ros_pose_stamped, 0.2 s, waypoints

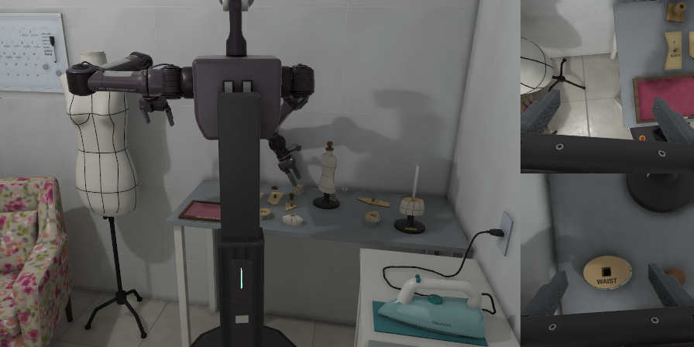R 508 -295 65, -16 -46 -87, -94 33 0, 96. L 400 333 392, 35 -15 -92, -43 -90 -1, 110. Base. Camera -1463 33 816, 94 -7 -34, -7 -100 0
right_pose: {position: {x: 0.5075, y: -0.2947, z: 0.0651}, orientation: {x: 0.560, y: -0.789, z: 0.145, w: 0.204}}
right_gripper: {position: 0.0962}
left_pose: {position: {x: 0.4005, y: 0.3326, z: 0.3919}, orientation: {x: 0.957, y: -0.217, z: 0.191, w: 0.037}}
left_gripper: {position: 0.1100}
base: {forward: 0.0000, left: 0.0000, turn_left: 0.000}

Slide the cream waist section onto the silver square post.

right_pose: {position: {x: 0.5078, y: -0.2979, z: 0.0592}, orientation: {x: 0.557, y: -0.792, z: 0.144, w: 0.206}}
right_gripper: {position: 0.0922}
left_pose: {position: {x: 0.4004, y: 0.3328, z: 0.3919}, orientation: {x: 0.957, y: -0.217, z: 0.191, w: 0.037}}
